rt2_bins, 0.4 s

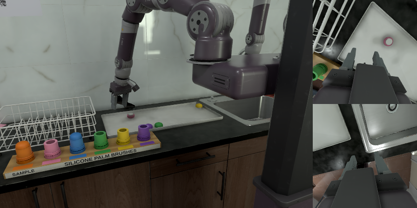R 334 -217 199, 13 -1 -99, -11 -99 0, 55. L 510 393 120, 26 12 -96, 41 -91 0, 53. Base. Camera -492 554 451, 89 -32 -31, -34 -94 -2

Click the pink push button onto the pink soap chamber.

0 128 128 128 128 128 128 105 179 86 101 119 146 99 111 128 128 128
